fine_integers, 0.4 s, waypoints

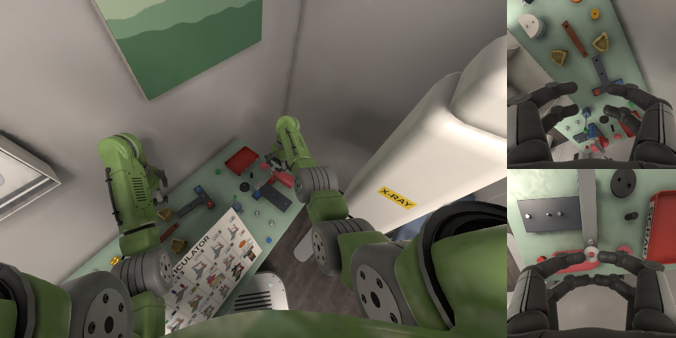R 617 -184 923, -5 10 -99, 77 63 2, 14, tips 18 -15 131, 18 16 131, -18 10 129, -18 -10 129. L 451 291 1064, 1 0 -100, 99 16 1, 37, tips 18 26 130, 18 -26 131, -18 -26 130, -18 26 130. Base. Head -7 56. Camera 104 -8 1681, 56 -7 -83, -12 -99 0
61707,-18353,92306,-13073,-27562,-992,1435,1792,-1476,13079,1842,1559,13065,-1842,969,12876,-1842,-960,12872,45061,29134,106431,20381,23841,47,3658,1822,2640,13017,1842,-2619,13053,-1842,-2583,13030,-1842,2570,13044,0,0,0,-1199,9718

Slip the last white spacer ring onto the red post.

61709,-18399,92015,-13017,-27108,-1181,61,1798,-1174,12891,1742,1056,12861,-1842,994,12891,-1842,-985,12888,45039,29197,106390,20382,23843,29,3635,1824,2560,12940,1842,-2565,12990,-1842,-2527,12998,-1842,2586,13045,15,-12,-2,-1194,9717
